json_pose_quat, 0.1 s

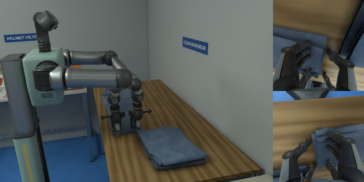R 410 -1 822, 5 13 -99, 1 99 13, 43, tips 0 -31 145, 23 29 147, 0 29 147, -23 29 147. L 531 1 822, -5 14 -99, -1 -99 -14, 42, tips 0 30 145, 23 -29 147, 0 -30 147, -23 -29 147. Base. Camera 249 -1412 1558, 19 93 -32, 97 -22 -5
{"right": {"position": [0.410, -0.001, 0.822], "rotation": [0.024, 0.004, 0.998, 0.064], "gripper": 0.043, "thumb": [0.000, -0.031, 0.145], "index": [0.023, 0.029, 0.147], "middle": [0.000, 0.029, 0.147], "ring": [-0.023, 0.029, 0.147]}, "left": {"position": [0.531, 0.001, 0.822], "rotation": [0.068, -0.997, 0.002, 0.026], "gripper": 0.042, "thumb": [0.000, 0.030, 0.145], "index": [0.023, -0.029, 0.147], "middle": [0.000, -0.030, 0.147], "ring": [-0.023, -0.029, 0.147]}, "base": [0.000, 0.000, 0.000]}

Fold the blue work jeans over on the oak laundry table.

{"right": {"position": [0.410, 0.000, 0.819], "rotation": [0.020, 0.004, 0.998, 0.057], "gripper": 0.042, "index": [0.023, 0.028, 0.146], "middle": [0.000, 0.028, 0.146], "ring": [-0.023, 0.028, 0.146]}, "left": {"position": [0.531, 0.002, 0.819], "rotation": [0.061, -0.998, 0.002, 0.027], "gripper": 0.043, "thumb": [0.000, 0.030, 0.146], "middle": [0.000, -0.029, 0.147], "ring": [-0.023, -0.028, 0.147]}}
